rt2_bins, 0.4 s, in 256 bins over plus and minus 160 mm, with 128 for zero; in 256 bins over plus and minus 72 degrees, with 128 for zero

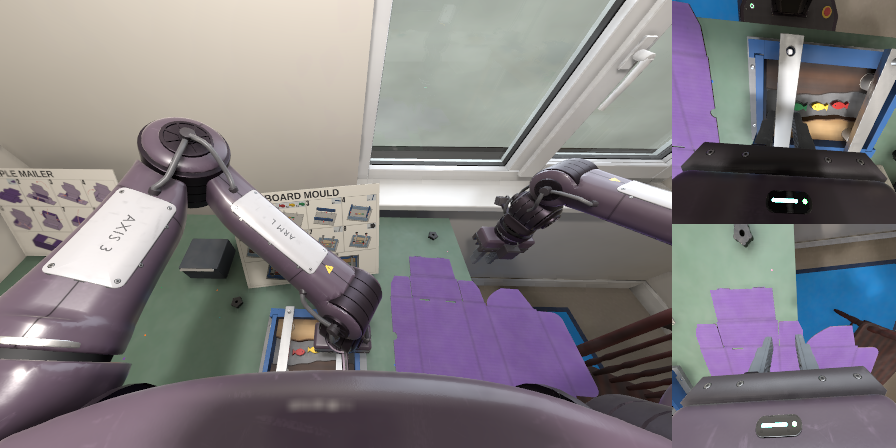R 437 -410 133, 0 0 -100, -3 -100 0, 32. L 225 -14 92, 0 1 -100, 3 100 1, 23. Base. Head 0 52. Camera 130 -3 690, 61 0 -79, 0 -100 0

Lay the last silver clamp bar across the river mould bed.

0 128 128 128 128 128 128 181 128 128 122 128 128 128 231 128 128 128 128 128
